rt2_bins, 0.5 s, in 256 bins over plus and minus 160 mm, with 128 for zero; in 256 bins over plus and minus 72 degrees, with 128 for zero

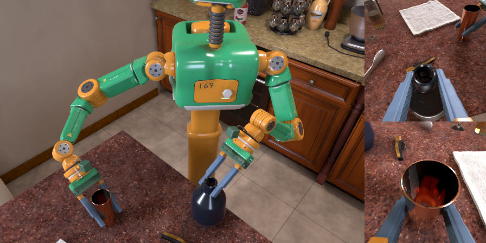R 410 -324 964, 55 57 -61, 72 -70 0, 48. L 392 -43 1061, 47 -65 -60, -82 -58 -1, 37. Camera 846 -128 1695, -75 2 -66, 3 100 0

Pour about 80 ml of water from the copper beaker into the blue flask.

0 128 128 127 128 128 127 0 128 128 128 128 128 128 10
